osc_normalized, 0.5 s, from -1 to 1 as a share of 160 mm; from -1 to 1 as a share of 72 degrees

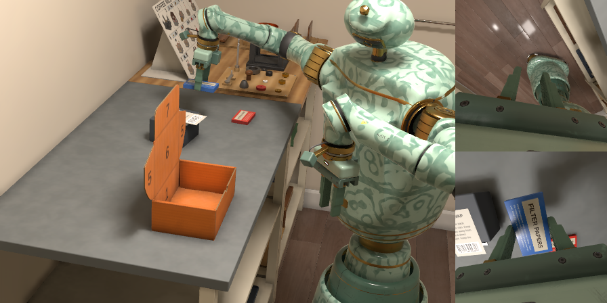R 310 -588 988, 8 -9 -99, -67 -74 2, 55. L 382 263 1012, 1 0 -100, -1 -100 0, 34. Base. Camera 1220 1412 1781, -41 -81 -42, -90 43 5

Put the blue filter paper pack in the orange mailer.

[0.331, 0.793, 0.003, 0.000, 0.000, 0.000, 0.11, 0.000, 0.000, 0.000, 0.000, 0.000, 0.000, 0.39, 0.000, 0.000, 0.000]
